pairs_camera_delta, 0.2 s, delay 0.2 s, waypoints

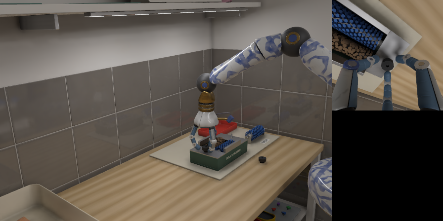R 155 141 1261, 3 96 28, -62 24 -74, 43, tips 0 -30 146, 26 15 146, -25 15 146. Base. Camera 586, -4 -96 -28

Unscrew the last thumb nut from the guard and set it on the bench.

position x=+0 y=+0 z=+0 rotation rx=+2.0 ry=+53.1 rz=+15.7 thumb thumb_x=+0 thumb_y=+0 thumb_z=+0 index index_x=+0 index_y=-1 index_z=+0 middle middle_x=+0 middle_y=+0 middle_z=+0 | base forward=+1 left=+0 turn_left=+0.0
